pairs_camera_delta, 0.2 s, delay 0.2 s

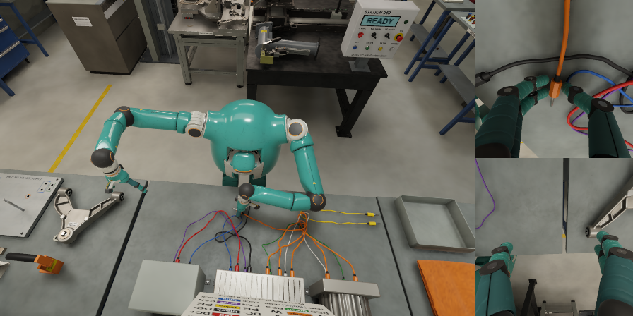R -485 138 1016, 0 59 81, -100 -6 4, 126, tips 0 -75 146, 12 74 147, -12 74 147. L 17 277 1205, -10 56 82, -40 73 -55, 18, tips 0 20 146, 12 -16 147, -12 -15 147. Base. Camera 1972, 0 -60 -80

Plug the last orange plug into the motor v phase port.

R: position x=+0 y=+0 z=+0 thumb thumb_x=+0 thumb_y=+0 thumb_z=+0 index index_x=+0 index_y=+0 index_z=+0 middle middle_x=+0 middle_y=+0 middle_z=+0 | L: position x=+1 y=+0 z=+4 rotation rx=+0.6 ry=+0.3 rz=-0.2 grip=-7 thumb thumb_x=+0 thumb_y=+0 thumb_z=+0 index index_x=+0 index_y=+8 index_z=+0 middle middle_x=+0 middle_y=+2 middle_z=-1 | base forward=+0 left=+0 turn_left=+0.0
